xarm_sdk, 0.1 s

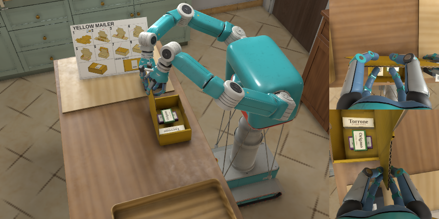R 591 -91 163, 17 43 -89, 67 -71 -22, 5, tips 0 -10 124, 9 0 124, 0 8 124, -12 0 123. L 602 95 285, 41 -1 -91, 64 -72 29, 35, tips 0 24 123, 25 0 123, 0 -24 123, -25 0 123. Base. Camera 792 1161 1329, -15 -66 -73, -97 24 -2
right.set_servo_cartesian([591.5, -91.0, 163.1, -166.3, -23.8, 37.7])
right.set_gripper_position(34)
right.move_thumb(0.0, -10.1, 124.1)
right.move_index(9.4, 0.0, 124.0)
right.move_middle(0.0, 8.3, 124.4)
right.move_ring(-11.7, 0.0, 123.5)
left.set_servo_cartesian([601.9, 95.4, 284.6, 162.4, -16.8, 46.9])
left.set_gripper_position(237)
left.move_thumb(0.0, 24.3, 123.0)
left.move_index(24.6, 0.0, 122.8)
left.move_middle(0.0, -24.2, 122.6)
left.move_ring(-24.9, 0.0, 123.3)
base.move(0.0, 0.0, 0.0)

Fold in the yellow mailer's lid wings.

right.set_servo_cartesian([591.6, -91.0, 162.9, -166.3, -23.8, 37.7])
right.set_gripper_position(0)
right.move_thumb(0.0, 11.4, 107.0)
right.move_index(-24.8, 0.0, 95.5)
right.move_middle(0.0, -25.0, 95.3)
right.move_ring(21.6, 0.0, 96.9)
left.set_servo_cartesian([602.0, 95.4, 284.6, 162.4, -16.8, 46.9])
left.set_gripper_position(181)
left.move_thumb(0.0, 20.4, 123.9)
left.move_index(20.0, 0.0, 123.4)
left.move_middle(0.0, -20.6, 123.6)
left.move_ring(-20.0, 0.0, 123.3)
